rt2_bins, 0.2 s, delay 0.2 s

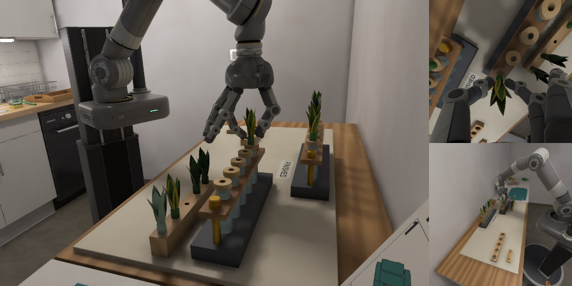R 643 96 180, 0 -1 -100, -49 -87 1, 21, tips 0 -25 175, 30 107 171, 0 18 178, -30 102 173. Camera 1143 -422 380, -74 60 -30, 64 77 -5

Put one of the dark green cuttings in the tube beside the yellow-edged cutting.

0 128 127 157 128 128 128 165 128 128 128 128 134 122 128 128 128 128 132 124
